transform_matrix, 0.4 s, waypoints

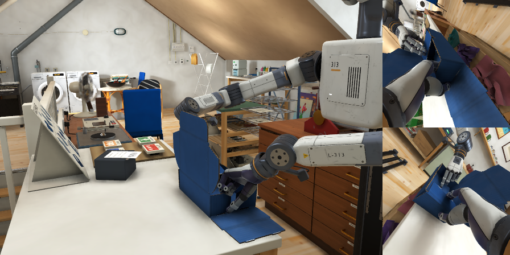R 605 -120 907, 24 21 -95, -5 98 20, 56, tips 20 35 125, 24 106 124, 7 107 126, -10 41 66, -21 39 60. L 596 97 865, 52 -2 -86, 2 100 -1, 29, tips 14 -45 123, 24 -113 121, 5 -65 120, -10 -41 64, -21 -39 59. Base. Camera 969 810 1264, -34 -91 -22, -93 36 -3
right matrix: -0.970 -0.050 0.239 0.605 0.001 0.978 0.207 -0.120 -0.244 0.201 -0.949 0.907; gripper: 0.056; thumb: 0.020 0.035 0.125; index: 0.024 0.106 0.124; middle: 0.007 0.107 0.126; ring: -0.010 0.041 0.066; little: -0.021 0.039 0.060
left matrix: -0.855 0.020 0.518 0.596 0.014 1.000 -0.015 0.097 -0.518 -0.006 -0.855 0.865; gripper: 0.029; thumb: 0.014 -0.045 0.123; index: 0.024 -0.113 0.121; middle: 0.005 -0.065 0.120; ring: -0.010 -0.041 0.064; little: -0.021 -0.039 0.059
base: 0.000 0.000 0.000

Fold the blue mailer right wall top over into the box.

right matrix: -0.970 -0.083 0.230 0.595 -0.036 0.978 0.203 -0.120 -0.242 0.189 -0.952 0.895; gripper: 0.054; thumb: 0.021 0.037 0.125; middle: 0.007 0.106 0.126; ring: -0.010 0.040 0.067; little: -0.021 0.039 0.061
left matrix: -0.868 0.026 0.495 0.598 0.019 1.000 -0.019 0.098 -0.496 -0.007 -0.868 0.853; gripper: 0.013; thumb: 0.018 -0.051 0.121; index: 0.025 -0.113 0.121; middle: 0.005 -0.066 0.121; ring: -0.010 -0.041 0.065; little: -0.021 -0.038 0.060
